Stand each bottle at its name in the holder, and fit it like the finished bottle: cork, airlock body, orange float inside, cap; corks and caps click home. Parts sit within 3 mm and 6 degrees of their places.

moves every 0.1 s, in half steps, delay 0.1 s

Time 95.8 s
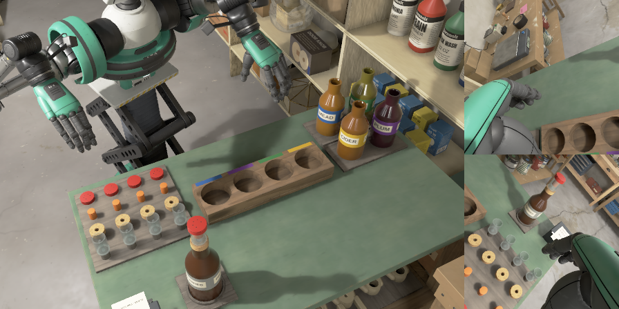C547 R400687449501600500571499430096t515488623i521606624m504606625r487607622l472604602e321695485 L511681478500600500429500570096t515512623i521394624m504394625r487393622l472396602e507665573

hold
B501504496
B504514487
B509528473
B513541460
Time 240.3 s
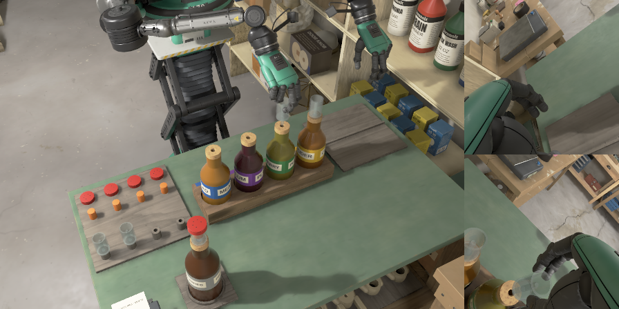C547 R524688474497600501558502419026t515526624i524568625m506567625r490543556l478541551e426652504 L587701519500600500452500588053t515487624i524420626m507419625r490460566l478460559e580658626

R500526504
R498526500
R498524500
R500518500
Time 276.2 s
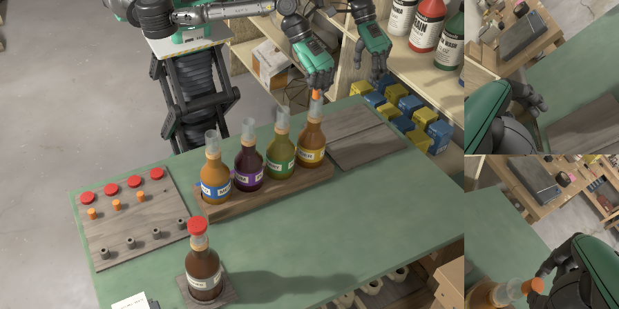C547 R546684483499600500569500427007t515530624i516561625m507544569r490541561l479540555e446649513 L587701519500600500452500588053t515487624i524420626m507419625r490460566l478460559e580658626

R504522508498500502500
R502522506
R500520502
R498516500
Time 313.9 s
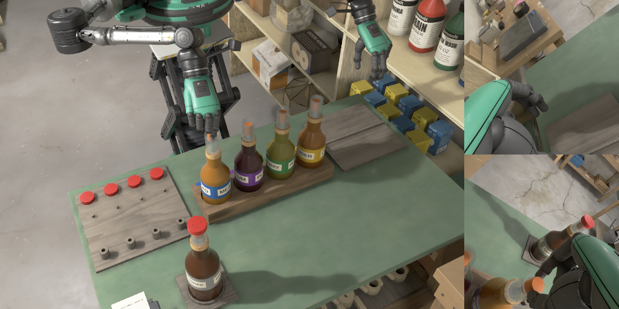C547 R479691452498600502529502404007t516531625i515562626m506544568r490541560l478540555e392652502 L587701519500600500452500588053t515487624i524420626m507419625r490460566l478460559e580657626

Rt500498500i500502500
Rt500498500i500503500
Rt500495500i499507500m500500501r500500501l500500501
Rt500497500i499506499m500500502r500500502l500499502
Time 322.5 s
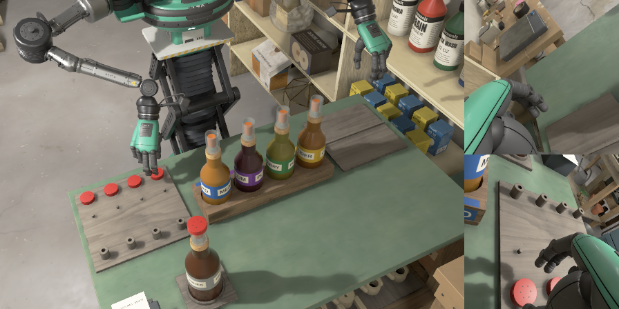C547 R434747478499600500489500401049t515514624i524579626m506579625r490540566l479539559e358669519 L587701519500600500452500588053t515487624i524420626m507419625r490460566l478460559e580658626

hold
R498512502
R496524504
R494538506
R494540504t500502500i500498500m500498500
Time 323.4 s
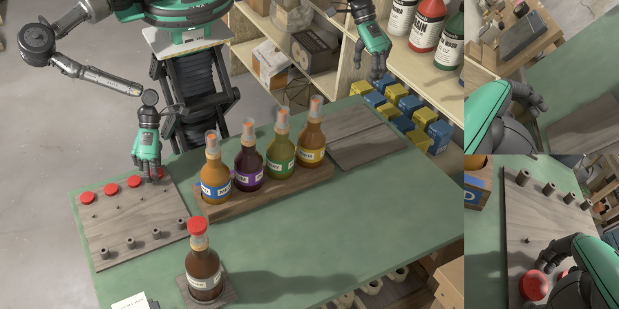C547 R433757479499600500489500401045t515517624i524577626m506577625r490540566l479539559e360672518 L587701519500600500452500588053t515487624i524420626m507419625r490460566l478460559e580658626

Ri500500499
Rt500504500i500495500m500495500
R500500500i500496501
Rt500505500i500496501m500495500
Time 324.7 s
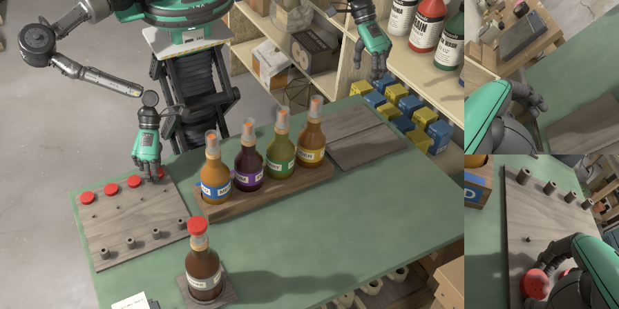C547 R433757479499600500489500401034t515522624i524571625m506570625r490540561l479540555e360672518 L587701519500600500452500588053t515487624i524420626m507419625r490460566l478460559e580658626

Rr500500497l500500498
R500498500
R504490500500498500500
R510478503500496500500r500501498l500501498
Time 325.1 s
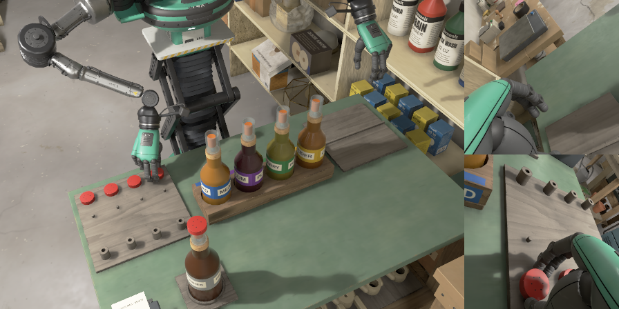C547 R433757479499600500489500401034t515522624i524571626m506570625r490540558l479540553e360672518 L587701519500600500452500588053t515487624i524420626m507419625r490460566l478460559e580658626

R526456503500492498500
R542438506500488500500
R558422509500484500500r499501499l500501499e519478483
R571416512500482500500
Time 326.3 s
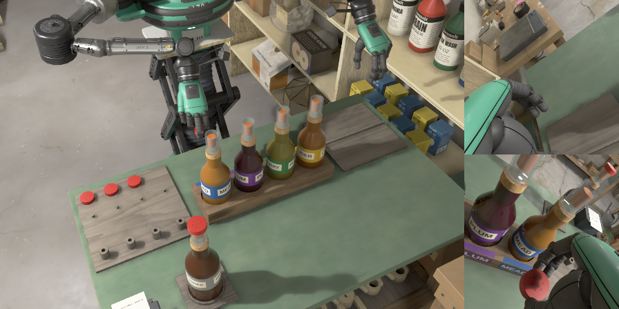C547 R474714483499600500523500403034t515522624i524571626m506570625r490543556l478542551e383660504 L587701519500600500452500588053t515487624i524420626m507419625r490460566l478460559e580658626

R592432507500482500500e575472482
R594432505500482500500e579472486
R596436505500480500500e581472492 Le502496500
R598440505500480498500e580478496
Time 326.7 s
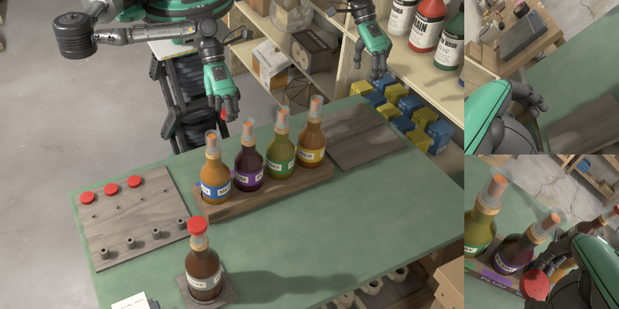C547 R493701484499600500535501406034t515522624i524571626m506570625r490543556l478542551e399654501 L587701519500600500452499588053t515487624i524420626m507419625r490460566l478460559e580659626

R600438503500480498500e586472503
R600450503500480498500
R604452500500480498500
R606456498500478498500
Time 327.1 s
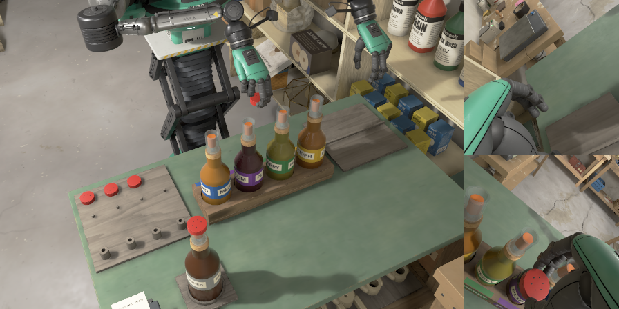C547 R513690485499600501548501412034t515522624i524571626m506570625r490543556l478542551e416650502 L587701519500600500452500588053t515487624i524420626m507419625r490460566l478460559e580657626

R608462494498478500500
R608470494498476498500
R605482490498476498500
R593492487498478498500e584498539
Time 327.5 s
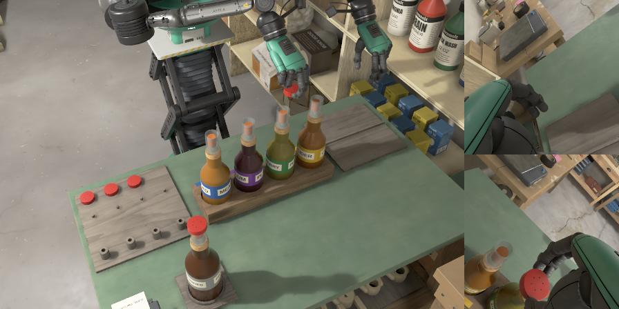C547 R535684483499600501562501421034t515522624i524571626m506570625r490543556l478542551e435649507 L587701519500600500452500588053t515487624i524420626m507419625r490460566l478460559e580657626

R569500488498482498500 Le500504500
R545500490498488498500
hold
R506496496
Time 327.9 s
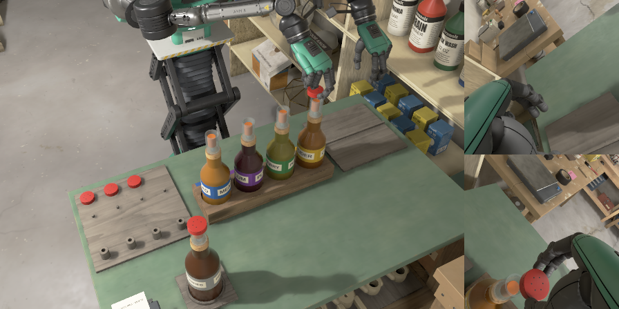C547 R545684482499600501569501427034t515522624i524571626m506570625r490543556l478542551e444649512 L587701519499600500452500588053t515487624i524420626m507419625r490460566l478460559e580658626

hold
hold
hold
R500504502
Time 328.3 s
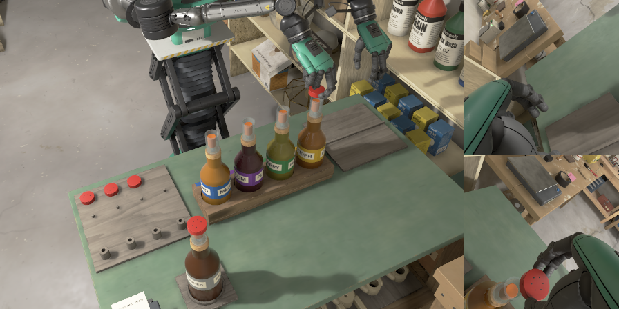C547 R545683481500600500569500427034t515522624i524571626m506570625r490543556l478542551e445649512 L587701519500600500452500588053t515487624i524420626m507419625r490460566l478460559e580658626

R502508504
R504514508500500498500
R503518512502500498500
R503524512502500498500
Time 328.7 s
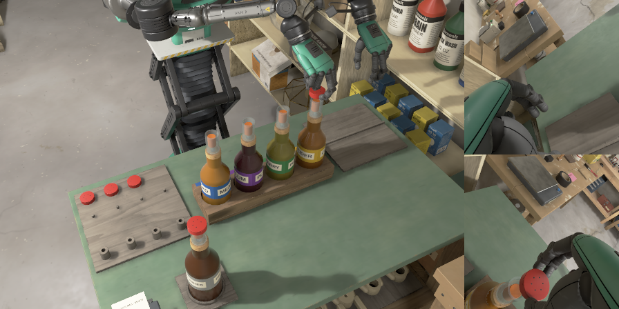C547 R546686483501600500569500427034t515522624i524571626m506570625r490543556l478542551e445651512 L587701519500600500452500588053t515487624i524420626m507419625r490460566l478460559e580658626

R503526510
R504526508500500498500
R502524504e494502498
R500520502e496502498
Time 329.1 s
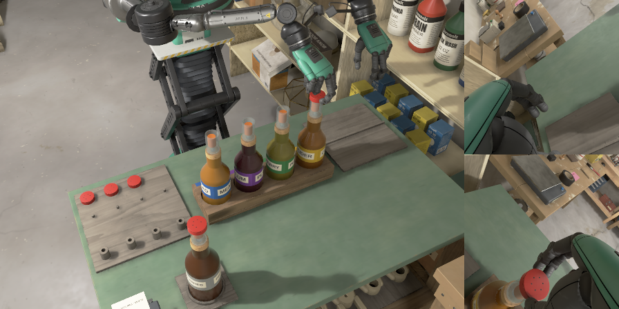C547 R547691484502600501569499427034t515522624i524571626m506570625r490543556l478542551e444653511 L587701519500600500452500588053t515487624i524420626m507419625r490460566l478460559e580658626

R498514500
R498514502
R500506500
hold
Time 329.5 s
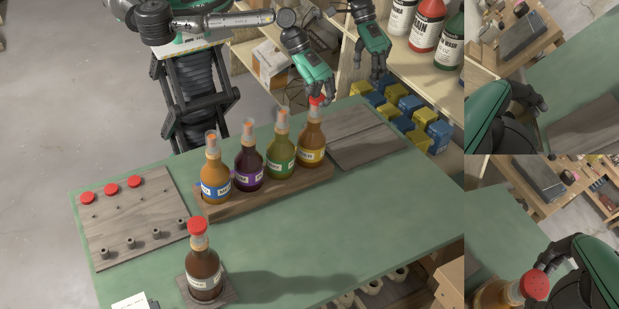C547 R547693484502600501569499427034t515522624i524571626m506570625r490543556l478542551e444653511 L587701519500600500452500588053t515487624i524420626m507419625r490460566l478460559e580658626

hold
Rt501510498i500494499m500496499
Rt500503500i500498500m500499500
Rt500499500i500501500m500501500
Rt500499500i500502500m500501500
Rt500498500i500502500m500502500
Rt500498500i500502500m500503500
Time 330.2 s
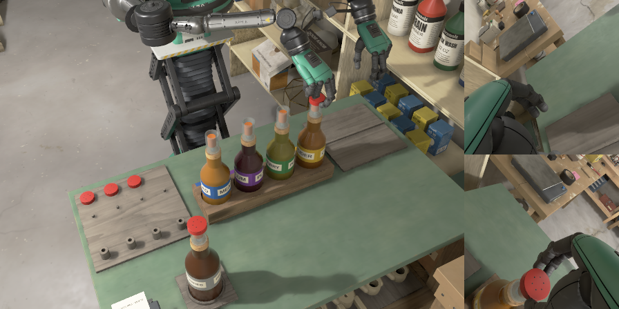C547 R547694484502600501569499427037t515520624i524573626m506572625r490543556l478542551e444654511 L587701519500600500452500588053t515487624i524420626m507419625r490460566l478460559e580658626

Rt500495500i500506500m500506500r500499501l500499501
Rm500506500r500498504
Rl500499504
Rr500498504l500499504
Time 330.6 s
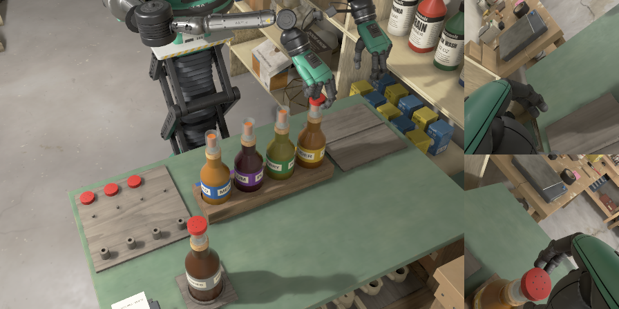C547 R547694484502600501569499427047t515516624i524578626m507578625r490541559l478541552e444654511 L587701519500600500452500588053t515487624i524420626m507419625r490460566l478460559e580658626

Rr500499505l501499506
hold
Rr500501503l500500503
Rr500500502l500500502
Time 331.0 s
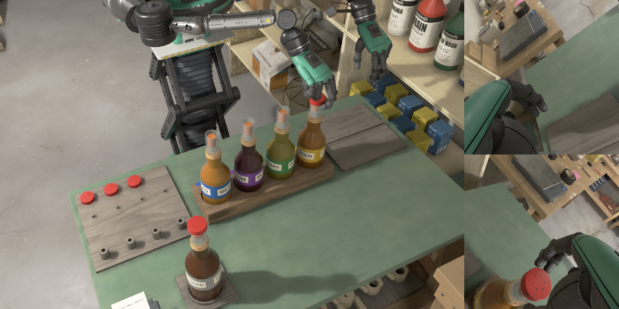C547 R547694484502600501569499427049t515515624i524579626m507579625r490540564l479539557e444654511 L587701519500600500452500588053t515487624i524420626m507419625r490460566l478460559e580658626

hold
Rr500500501
R498494500
R498486500
R486474501500504500500
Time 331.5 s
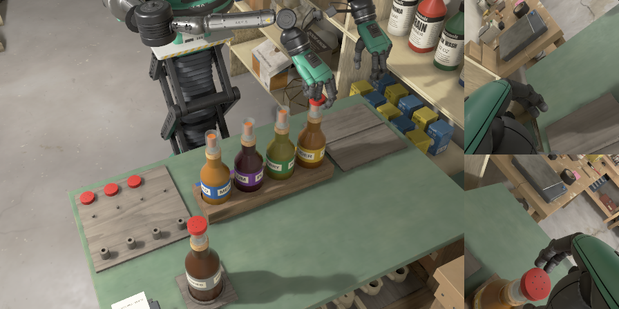C547 R547693484502600501569499427049t515515624i524579626m507579625r490540566l478539559e444653511 L587701519500600500452500588053t515487624i524420626m507419625r490460566l478460559e580658626

R468464502500508500500
R440462503500514500500
R412470503500520500500
R392486502500524502500e410482463
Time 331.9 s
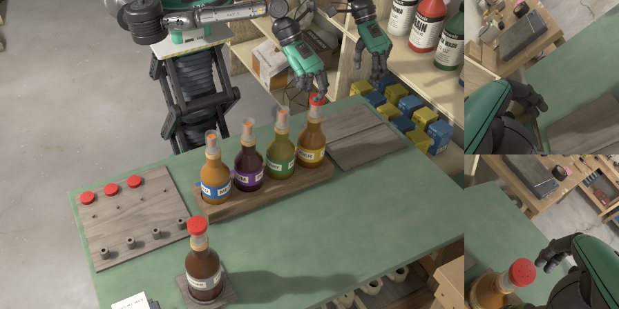C547 R536686485502600501562499422049t515515624i524579626m507579625r490540566l478539559e434650507 L587701519499600500452500588053t515487624i524420626m507419625r490460566l478460559e580658626

R384500498502524502500e404486467
R382514496502522502500
R384520494502522502500
R384532494500520502500
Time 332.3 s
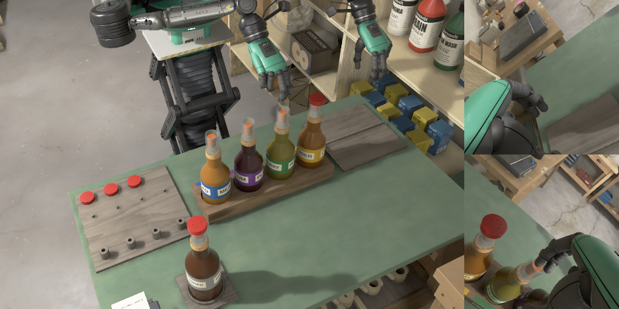C547 R513688485502600500549499413049t515515624i524579626m507579625r490540566l478539559e415649502 L587701519500600500452500588053t515487624i524420626m507419625r490460566l478460559e580658626

R386538492502520502500
R388544490502518502500e406518499
R390546488502518502500e405514507
R391550486500518502500
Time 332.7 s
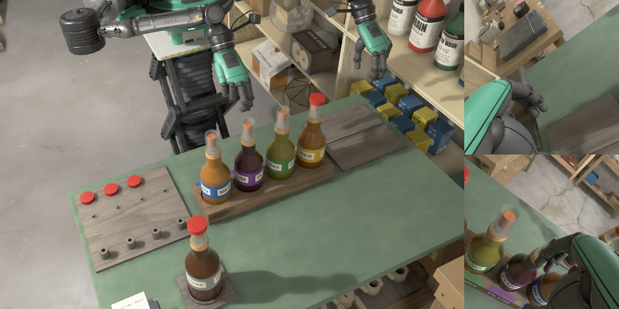C547 R494695484502600500539500408049t515515624i524579626m507579625r490540566l478539559e400652501 L587701519499600500452500588053t515487624i524420626m507419625r490460566l478460559e580658626

R393548486500518502500
R392562488502518504500
R397558487502516502500
R399558485500516502500
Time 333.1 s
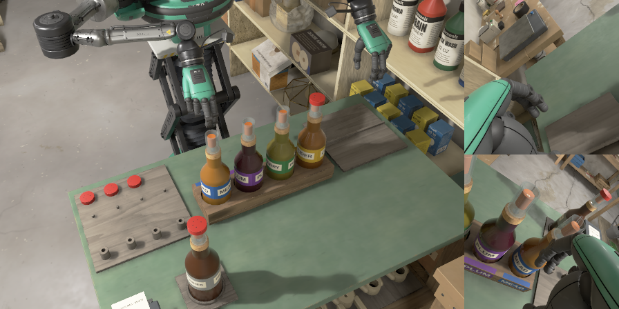C547 R470707481501600500526500403049t515515624i524579626m507579625r490540566l478539559e377658507 L587701519500600500452500588053t515487624i524420626m507419625r490460566l478460559e580657626

R401560485500516502500
R401564485500518502500
R403566485500518500500
R405568485500518500500
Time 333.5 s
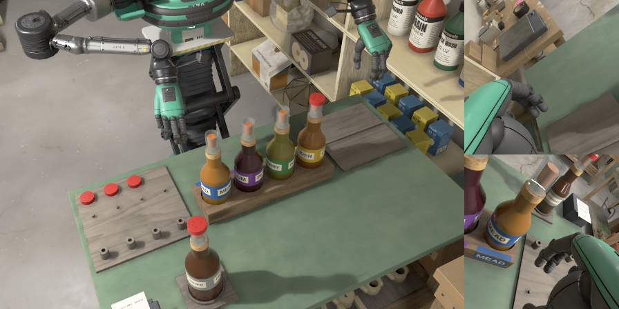C547 R453718478500600500515500401049t515515624i524579626m507579625r490540566l478539559e365662513 L587701519500600500452500588053t515487624i524420626m507419625r490460566l478460559e580657626

R407568483500518502500
R407572483500518502500
R409574481500518502500
R413574483500520500500
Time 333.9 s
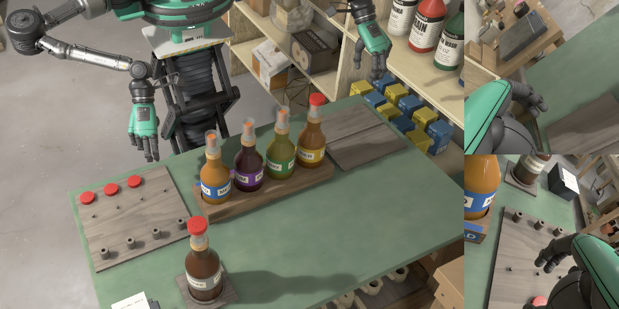C547 R432734475500600500501500400049t515515624i524579626m507579625r490540566l478539559e352665525 L587701519500600500452500588053t515487624i524420626m507419625r490460566l478460559e580657626

R421570484500520500500
R437558487500516502500
R458542490500510502500
R478522495500506500500
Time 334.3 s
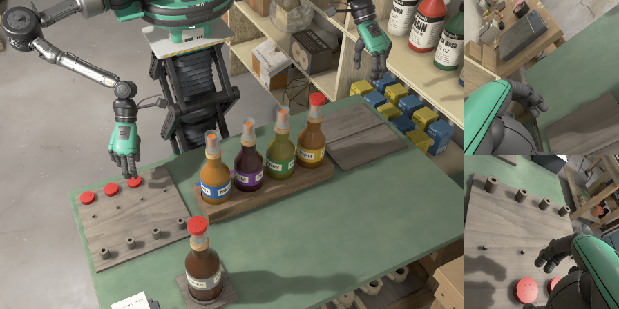C547 R419746472500600501490501400049t515515624i524579626m507579625r490540566l478539559e348666529 L587701519500600500452500588053t515487624i524420626m507419625r490460566l478460559e580657626

R490510497
hold
hold
hold
R500510500
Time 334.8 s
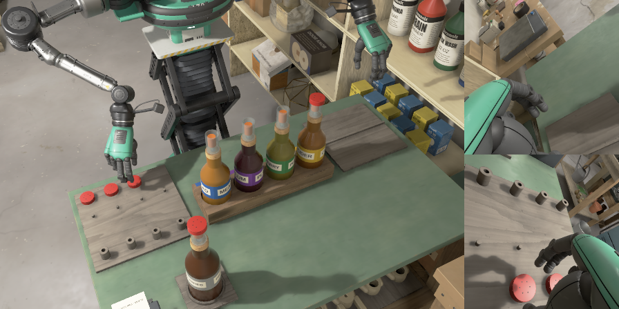C547 R417747472500600500489500401049t515515624i524579626m507579625r490540566l478539559e348666530 L587701519500600500452500588053t515487624i524420626m507419625r490460566l478460559e580657626

R500522498
R500536498
R500542498t500502500i500498500m500498500
R500536500t500505500i499497500
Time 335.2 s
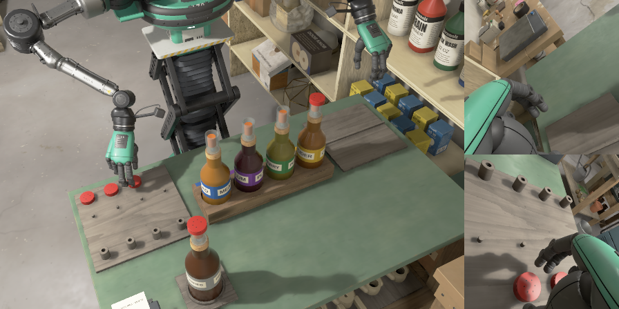C547 R418754471500600501489501401048t515515624i524579626m507578625r490540566l478539559e350668528 L587701519500600500452500588053t515487624i524420626m507419625r490460566l478460559e580657626

R500524500t500502500i500498500
R500512500
hold
hold
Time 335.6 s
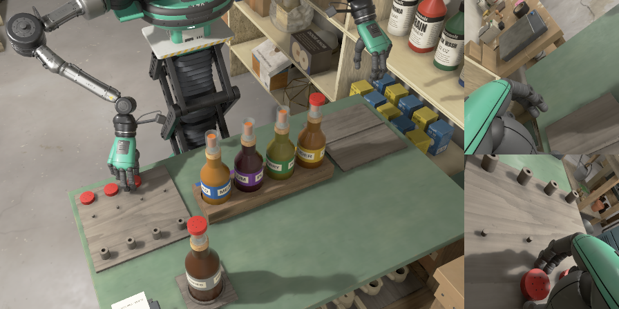C547 R417757471500600501489501401044t515517624i524577626m506577625r490540566l478539559e351669527 L587701519500600500452500588053t515487624i524420626m507419625r490460566l478460559e580657626

Rt500502500i500496500m500498500
Rt500505500i500494500m500495500
Ri500494500
Rt500504500i500494500m500495500
Rt500499500i499498500m500495500
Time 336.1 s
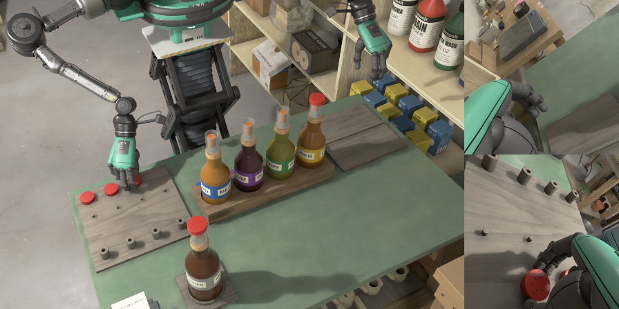C547 R417757471500600501489501401037t515520625i524572626m506573625r490540566l478539559e351669527 L587701519500600500452500588053t515487624i524420626m507419625r490460566l478460559e580657626

Rt500501500i499498500m499500500
Rt500507499i499496499m500499500
Rt501513498i500494499m500498499r500500497l501500498
Rt501515497i500493498m500494498
